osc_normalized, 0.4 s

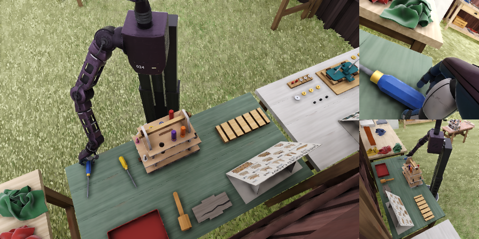R 435 -356 20, 25 6 -97, 25 -97 0, 27, tips 13 12 104, 12 66 105, 5 37 62, -8 34 56, -18 33 50. Base. Camera 822 197 1300, -50 -3 -87, -9 100 1

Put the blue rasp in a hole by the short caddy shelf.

[0.000, -0.002, -0.018, 0.000, 0.000, 0.000, 0.47, 0.000, 0.033, 0.000, 0.000, -0.027, 0.001, 0.000, 0.000, 0.000, 0.000, 0.000, 0.000, 0.000, 0.000, 0.000, 0.000, 0.000, 0.000]
